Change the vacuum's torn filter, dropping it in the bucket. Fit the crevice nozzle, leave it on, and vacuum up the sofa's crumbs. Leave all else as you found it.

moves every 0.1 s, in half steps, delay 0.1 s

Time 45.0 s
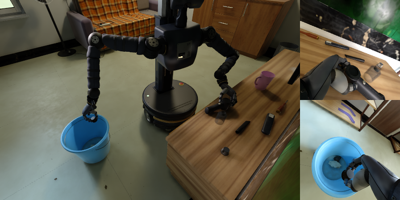C543 R389705419521598505406522474026t515526624i524567625m506567626r490543556l478542551e418585464 L619669422454550427416500554046t514486624i521426626m504424625r488426622l473428609e668644535

R452536500500518502500
R484508500
hold
hold
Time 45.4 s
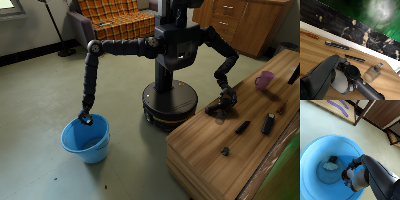C543 R383709419521598504404521482026t515526624i524567625m506567626r490543556l478542551e419589458 L619669422454550427416500554046t514486624i521426626m504424625r488426622l473428609e668644535

R504546499
R508586498e522554408
R509582496500498500500e531556403
R505556503e528546431
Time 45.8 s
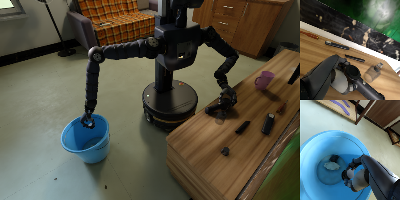C543 R384723418521598504404521481026t515526624i524567625m506567626r490543556l478542551e423598443 L619669422454550427416500554046t514486624i521426626m504424625r488426622l473428609e668644535

R502542500
R503542497
R506544499500500500500
R505542503
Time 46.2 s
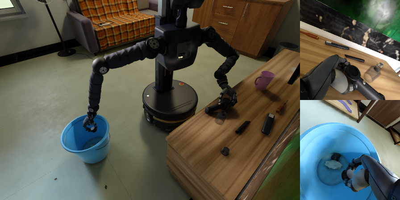C543 R385732418521598504404522481026t515526624i524567625m506567626r490543556l478542551e428608434 L619669422454550427416500554046t514486624i521426626m504424625r488426622l473428609e668644535

R504538501
R502536501
R502536501
R502538500
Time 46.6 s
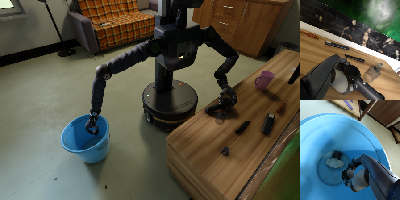C543 R386742419521598504404522481026t515526624i524567625m506567626r490543556l478542551e430617434 L619669422454550427416500554046t514486624i521426626m504424625r488426622l473428609e668644535

R502554500
R502570501
R502574501
R500564500500500502500t504528490i497484495m500485494
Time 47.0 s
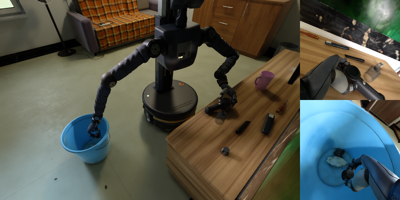C543 R386755419521598504404522481026t515526624i524567625m506567626r490543556l478542551e436634435 L619669422454550427416500554046t514486624i521426626m504424625r488426622l473428609e668644535

R501538498t501511497i499494498m500494498
R503514495t500499500i500501500m500501500
Rt500498500i500502500m500502500
Rt500497500i500503500m500504500
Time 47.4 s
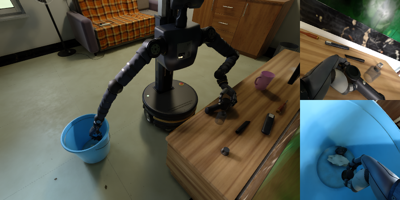C543 R387760419521598505404521481030t515524624i524568626m506568626r490543556l478542551e442642436 L619669422454550427416500554046t514486624i521426626m504424625r488426622l473428609e668644535

Rt500497500i500504500m500504500
Rt500492500i500508500m500508500r500499502l500500502
Rt500494500i500506500m500506500r500498506l501498505
Rt500497500i500503500r500499504l500499503
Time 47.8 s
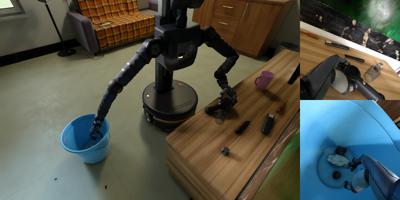C543 R387760419521598505404521481043t515517624i524576626m506575626r490542558l478541553e441642436 L619669422454550427416500554046t514486624i521426626m504424625r488426622l473428609e668644535

Rr500499503l501498505
Rr501498504
hold
Rr500499503l500500502
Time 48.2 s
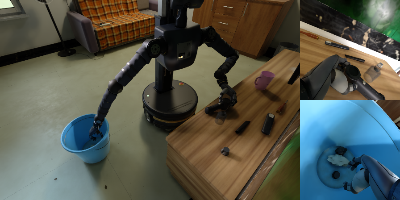C543 R387760419521598505404521481044t515517624i524576626m506576626r491539564l479539558e441642436 L619669422454550427416500554046t514486624i521426626m504424625r488426622l473428609e668644535

Rr500500502
Rl500500501
R500494500r500501501
R497464503
R497430503
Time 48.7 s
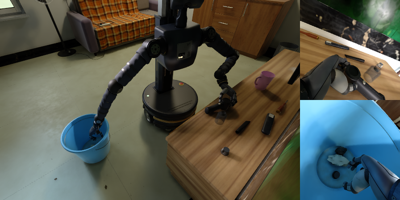C543 R387759419521598505404521481044t515517624i524576626m506576626r490540566l478539559e438637435 L619669422454550427416500554046t514486624i521426626m504424625r488426622l473428609e668644535

R500406500e435378512
R503398497
R503394495
R504396499
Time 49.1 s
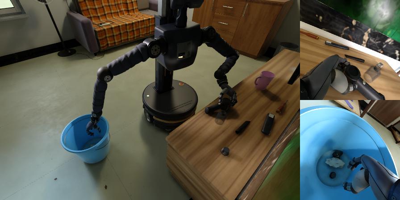C543 R386736418520598504404520481044t515517624i524576626m506576626r490540566l478539559e427610437 L619669422454550427416500554046t514486624i521426626m504424625r488426622l473428609e668644535

R503400497500498500500
R510408489500496502500
R521422476501492506500
R535440458503488512500
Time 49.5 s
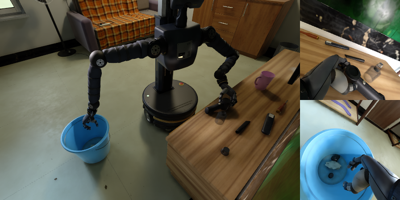C543 R388717416518598505404519479044t515517624i524576626m506576626r490540566l478539559e426590438 L619669422454550427416500554046t514486624i521426626m504424625r488426622l473428609e668644535

R549458440504482516500
R558470428505478519500
R562474420505476521500
R566478419505476521500
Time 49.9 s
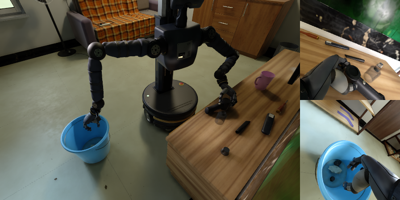C543 R399708402504599510406507465044t515517624i524576626m506576626r490540566l478539559e426586439 L619669422454550427416500554046t514486624i521426626m504424625r488426622l473428609e668644535

R569478421505476521500
R570476425505476519500
R569474429504476516500
R572474434503474512500
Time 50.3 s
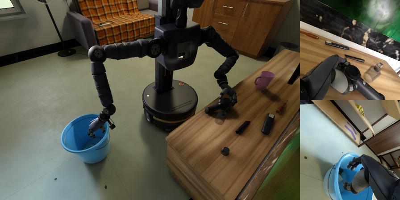C543 R413702385486598513415495448044t515517624i524576626m506576626r490540566l478539559e426592437 L619669422454550427416500554046t514486624i521426626m504424625r488426622l473428609e668644535

R575472438502474510500
R578470443502474508500
R580468449503472505500
R583466452502472501500
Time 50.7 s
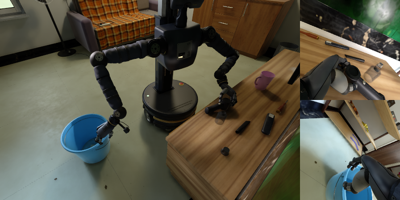C543 R430696372477597512427490432044t515517624i524576626m506576626r490540566l478539559e427598435 L619669422454550427416500554046t514486624i521426626m504424625r488426622l473428609e668644535

R584466456504472499500
R587464460503472497500
R589464461503472495500
R589464461505470495500
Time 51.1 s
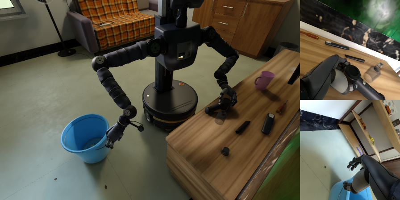C543 R449688362475596509444493418044t515517624i524576626m506576626r490540566l478539559e429604432 L619669422454550427416500554046t514486624i521426626m504424625r488426622l473428609e668644535

R588464463505470495500
R588464465505472495500
R591466469505472495500
R594468470503470495500
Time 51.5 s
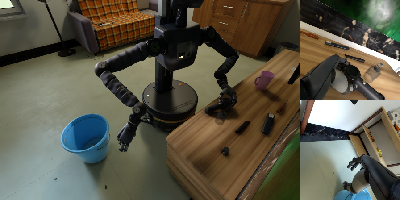C543 R471679353477597507466499406044t515517624i524576626m506576626r490540566l478539559e433611427 L619669422454550427416500554046t514486624i521426626m504424625r488426622l473428609e668644535

R595468474503470495500
R593468477505472495500
R594470478505472497500
R596472480505470497500
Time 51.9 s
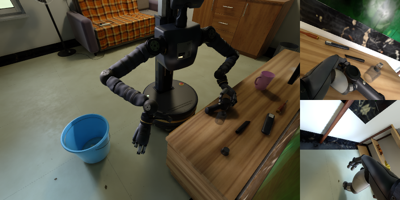C543 R493672348479598506488503401044t515517624i524576626m506576626r490540566l478539559e442620420 L619669422454550427416500554046t514486624i521426626m504424625r488426622l473428609e668644535

R597472484505470497500
R598472488505472497500
R600474489505472497500
R600476487505470497500
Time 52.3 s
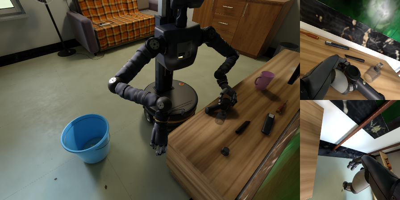C543 R512666345480598506508507401044t515517624i524576626m506576626r490540566l478539559e455626411 L619669422454550427416500554046t514486624i521426626m504424625r488426622l473428609e668644535

R598478490505470497500
R599480494505472495500i500501500
R600484495502472493500
R600488495502472493500
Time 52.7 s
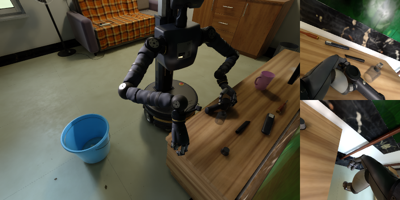C543 R534662343481598505530511405044t515517624i524576626m506576626r490540566l478539559e470628404 L619669422454550427416500554046t514486624i521426626m504424625r488426622l473428609e668644535

R600492497502472491500t500498500i500502500m500502500
R601494501499470490500t500499500i500501500m500500499
R600498504499470490500t500496500i500504500m500504500e558500485
R600504506501472489500t500499500i500501500m501500500e559500487
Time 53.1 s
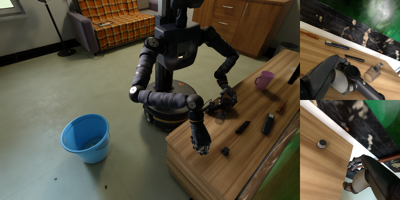C543 R557660343487599503551509415046t515516624i524577626m506577625r490540566l478539559e484629400 L619669422454550427416500554046t514486624i521426626m504424625r488426622l473428609e668644535

R600506506499472488500t500495500i500504500m500505500
R601506508499472488500t501500500i499500500m500501500
R601506508499472488500t501495500i500505500m500505500
R601508508499472486500
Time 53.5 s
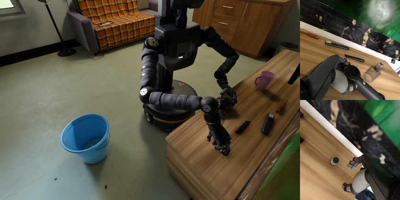C543 R583662344496600501571504430053t515513624i523581626m506581626r490540566l478539559e499630399 L619669422454550427416500554046t514486624i521426626m504424625r488426622l473428609e668644535

R574506506499480490500t500496500
R530502503
Rm500501500 Lt503463489
R498500499500500498500
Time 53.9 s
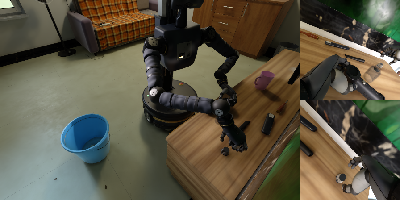C543 R593662345500600500577500437059t515509624i524584626m506584626r490540566l478539559e506630399 L619669422454550427416500554046t514486624i521426626m504424625r488426622l473428609e668644535

hold
hold
R498518500
R498548499
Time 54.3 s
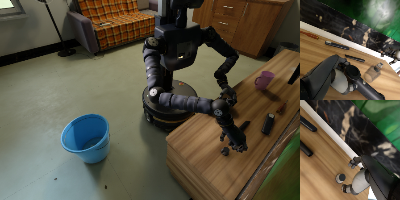C543 R592664345500600500578500437060t515509624i524584626m506584626r490540566l478539559e505631399 L619669422454550427416500554046t515486624i521426626m504424625r488426622l473428609e668644535

R500558498
R500546498
R500534500
R500532500
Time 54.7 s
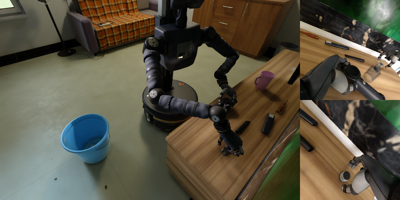C543 R592674344501600500577500437060t515509624i524584626m506584626r490540566l478539559e506635401 L619669422454550427416500554046t515486624i521426626m504424625r488426622l473428609e668644535

R500522500
R500508500
hold
Rt500505500i500495500m500495500
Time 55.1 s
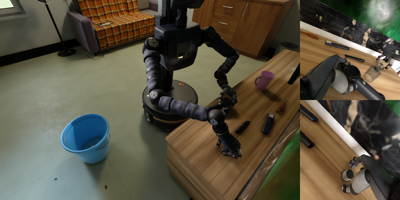C543 R592677344501600500578500437060t515509624i524584626m506584626r490540566l478539559e506636402 L619669422454550427416500554046t515486624i521426626m504424625r488426622l473428609e668644535

hold
Rt500505500i500495500m500495500
Rt500504500i500495500m500495500
Rt500504500i500495500m500495500
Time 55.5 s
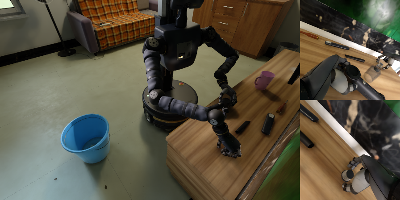C543 R592677344500600500577500437049t515514624i524578626m506579626r490540566l478539559e506636402 L619669422454550427416500554046t515486624i521426626m504424625r488426622l473428609e668644535

Rt500504500i500495500m500494500
Rt500504500i500494500m500494500
Rt500504500i500494500m500494500
Rt500504500i500494500m500494500 Lt501463489m501510497
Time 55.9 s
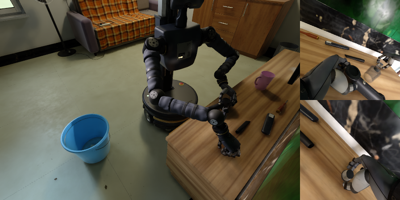C543 R592677344500600500577500437037t515519624i524571626m506571626r490540566l478539559e506636402 L619669422454550427416500554046t515486624i521426626m504424625r488426622l473428609e668644535

Rt500504500i500494500m500494500
Rt500504500i500494500m500494500
Rt500504500i500494500m500494500
Rt500502500i500499500m500499500
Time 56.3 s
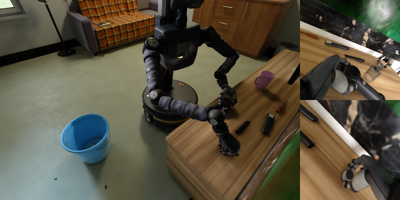C543 R592677344501600500577500437029t515521625i524565626m506565626r490540566l478539559e506636402 L619669422454550427416500554046t515486624i521426626m504424625r488426622l473428609e668644535

Rt501515497i499494498m500494497r500500499l501500499
Rt502528491i498488495m499489494r500500497l501500497
Rt503535487i497484494m499484492
Rt503533488r500500497
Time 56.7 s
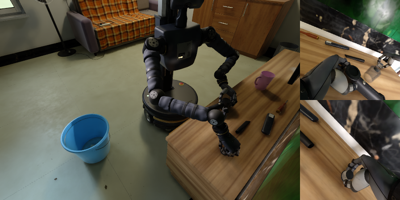C543 R592677344500600500577500437025t515524624i524565625m506565625r490540563l479540557e506636402 L619669422454550427416500554046t515486624i521426626m504424625r488426622l473428609e668644535

Rt503533488i497482494m500482492r500500497l500500498
Rl500500498
Ri498482494r500500497l500500498
Rr500500497l500501498
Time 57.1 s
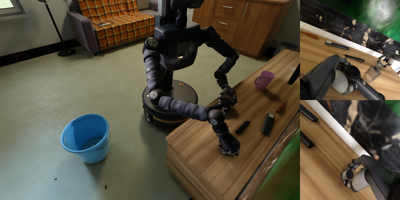C543 R592677344500600500577500437025t515524624i524565625m507565625r490540560l479540555e506636402 L619669422454550427416500554046t515486624i521426626m504424625r488426622l473428609e668644535

R500498500
R500490500r500501498l500501498
R500478500
R500460502
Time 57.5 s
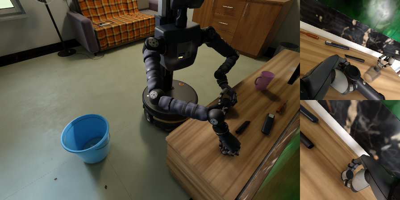C543 R592674345500600500577500437025t515524624i524564625m507565626r491541558l478541552e506635401 L619669422454550427416500554046t515486624i521426626m504424625r488426622l473428609e668644535

R501442506500498500500r499501499l500501499
R506426517500494500500e494468485
R509414529500492500500
R512412538500490502500r500501499l500500499
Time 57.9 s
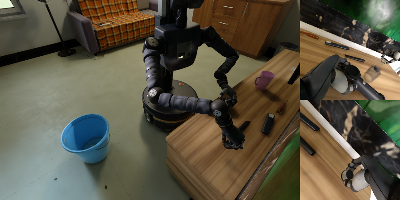C543 R594657349501600500580500440025t515524624i524564625m507565626r490541557l478542552e505629399 L619669422454550427416500554046t515486624i521426626m505424625r488426622l473428609e668644535

R515420544500486502500
R520434555500482500500
R522450564500480500500
R525470576502476500500
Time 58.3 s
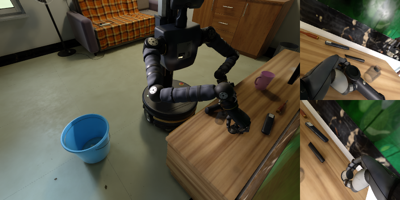C543 R598644362500600500588500452025t515524624i524564625m507565626r490542556l478542551e506625397 L619669422454550427416500554046t515486624i521426626m505424625r488426622l473428609e668644535

R530486587502474500500
R532496593500472502500
R532500595500472502500
R532500595502472500500t505533487m498482492r500501500
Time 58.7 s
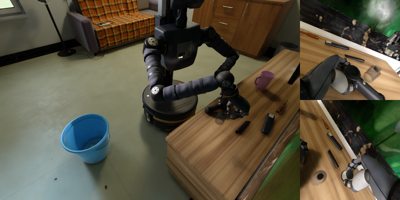C543 R605643383500600500596500472025t515524624i524564625m507565626r490542556l478542551e509627398 L619669422454550427416500554046t515486624i521426626m505424625r488426622l473428609e668644535

R533500597502470500500
R532500595500470500500
R532500593500472500500
R530504585502474501500e531502509 Lt503463490i499520495m500510498
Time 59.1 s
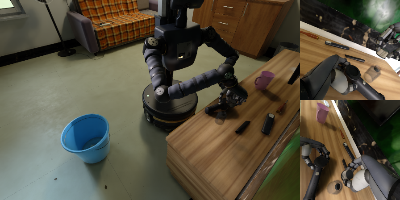C543 R612643404500600500600500494025t517525624i524565626m505565625r490543556l478542551e516629400 L619669422454550427416500554046t515486624i521426626m504424625r488426622l473428609e668644535

R525510576502478501500
R522514563500482500500
R517522551500484500500t502533488
R514526538502488500500
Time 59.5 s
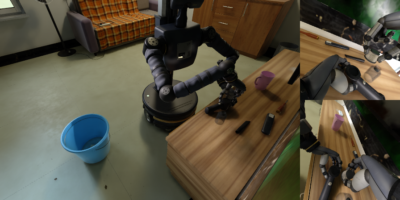C543 R617647417499600500600501508025t517525624i524565626m505565625r490543556l478542551e521631402 L619669422454550427416500554046t515486624i521426626m504424625r488426622l473428609e668644535

R509530529502490500500
R508532523500492500500
R507532521500494500500
R505518513
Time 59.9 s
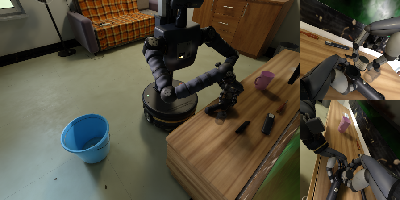C543 R618654422499600500599501513025t516525624i524565625m505565625r490543556l478542551e523635405 L619669422454550427416500554046t515486624i521426626m504424625r488426622l473428609e668644535

hold
hold
R500502500t501533488
R500510500
R500518500
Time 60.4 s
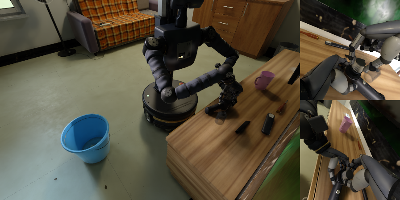C543 R619654422499600501599501513025t516525624i524565625m505565626r490543556l478542551e523635405 L619669422454550427416500554046t515486624i521426626m504424625r488426622l473428609e668644535

R501522498
R501520498
R500518500
R500516500
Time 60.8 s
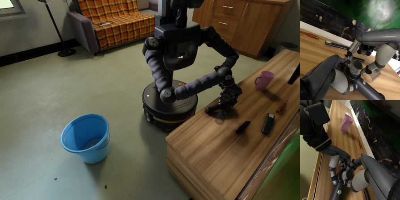C543 R619658422499600500599501513025t515525624i524565625m505565625r490543556l478542551e522637406 L619669422454550427416500554046t515486624i520426626m504424625r488426622l473428609e668644535

R498522500
R498530500
R498536500500500502500 Lt502463489
R498540499
